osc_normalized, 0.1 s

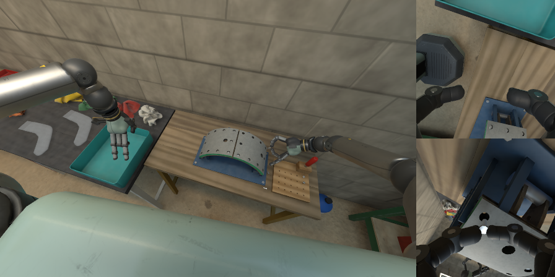R 598 -253 928, 10 81 -58, -83 -25 -49, 5, tips 0 -14 129, 23 86 141, 0 9 130, -23 85 142. L 435 414 1094, 0 -1 -100, 99 10 0, 45, tips 0 33 129, 23 -103 129, 0 -31 131, -23 -102 130. Base. Head 10 56. Camera 127 13 1649, 55 10 -83, 17 -98 0

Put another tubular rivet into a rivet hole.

[0.001, 0.005, -0.001, 0.000, 0.000, 0.000, 1.00, 0.000, 0.000, 0.000, 0.000, 0.000, 0.000, 0.000, 0.000, 0.000, 0.000, 0.000, 0.000, -0.002, 0.002, 0.000, 0.000, 0.000, 0.000, 0.28, 0.000, 0.000, 0.000, 0.000, 0.000, 0.000, 0.000, 0.000, 0.000, 0.000, 0.000, 0.000, 0.000, 0.000, 0.000, 0.000, 0.000]
